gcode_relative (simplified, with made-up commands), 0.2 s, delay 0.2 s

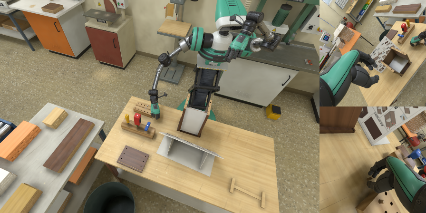R 526 -452 30, 0 0 -100, 95 32 0, 15, tips 15 32 125, 23 61 125, 6 62 126, -10 40 66, -21 39 59. L 473 -45 644, -1 6 -100, -83 56 4, 22, tips 15 -28 124, 24 -66 126, 7 -65 125, -10 -40 66, -21 -39 59. Base. Camera 1305 -361 1209, -60 -6 -80, -13 99 3

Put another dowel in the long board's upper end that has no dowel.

T1 G91 G1 X0.0 Y0.0 Z0.0 A0.0 B0.0 C0.0 S3.6
T1 M100 (thumb) 0.0 4.4 0.0
T1 M100 (index) 0.0 -3.8 0.0
T1 M100 (middle) 0.0 -4.6 0.0
